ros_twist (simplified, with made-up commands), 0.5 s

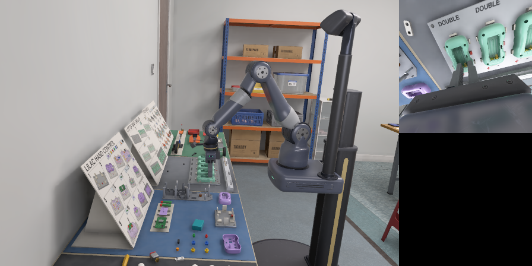R 480 101 32, -3 0 -100, 0 -100 0, 14. Base. Camera 542 1524 582, 0 -97 -24, -100 -1 4

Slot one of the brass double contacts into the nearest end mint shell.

twist: {linear: {x: -0.029, y: -0.101, z: 0.027}, angular: {x: 0.00, y: 0.00, z: 0.00}}
gripper: {position: 0.025}
cmd_vel: {linear: {x: 0.000, y: 0.000}, angular: {z: 0.000}}
